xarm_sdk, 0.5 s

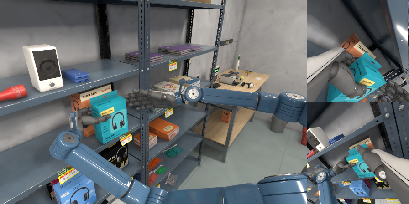R 615 579 1352, -53 74 -42, 80 60 6, 43, tips 79 147 105, 38 204 137, 5 219 144, -25 205 138, -57 175 121. L 688 767 1319, 67 -73 -11, -74 -68 -1, 69, tips 21 -18 177, 29 -108 178, 5 -108 178, -18 -108 172, -39 -108 155. Camera -164 589 1776, 90 -9 -42, -9 -100 1
right.set_servo_cartesian([615.5, 579.1, 1351.7, 172.4, -64.9, 134.0])
right.set_gripper_position(266)
right.move_thumb(79.1, 147.4, 105.5)
right.move_index(37.9, 203.7, 137.4)
right.move_middle(5.0, 219.0, 143.6)
right.move_ring(-25.5, 205.2, 138.3)
right.move_little(-56.9, 174.5, 121.0)
left.set_servo_cartesian([687.7, 767.2, 1319.0, -177.4, -83.5, -50.1])
left.set_gripper_position(430)
left.move_thumb(21.3, -17.9, 176.6)
left.move_index(29.0, -108.0, 178.1)
left.move_middle(5.4, -108.2, 178.0)
left.move_ring(-17.8, -108.3, 172.4)
left.move_little(-39.2, -108.0, 155.1)

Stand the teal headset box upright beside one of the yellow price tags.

right.set_servo_cartesian([591.3, 597.6, 1349.0, 169.1, -65.3, 139.6])
right.set_gripper_position(251)
right.move_thumb(78.7, 147.2, 105.4)
right.move_index(38.0, 203.9, 137.5)
right.move_middle(8.9, 214.6, 148.3)
right.move_ring(-25.4, 204.9, 139.0)
right.move_little(-57.0, 174.5, 121.0)
left.set_servo_cartesian([663.9, 787.7, 1325.0, -166.0, -82.3, -61.0])
left.set_gripper_position(337)
left.move_thumb(21.0, -41.0, 173.6)
left.move_index(29.7, -96.4, 176.7)
left.move_middle(5.9, -102.3, 176.7)
left.move_ring(-17.5, -105.9, 172.7)
left.move_little(-38.8, -106.3, 155.1)
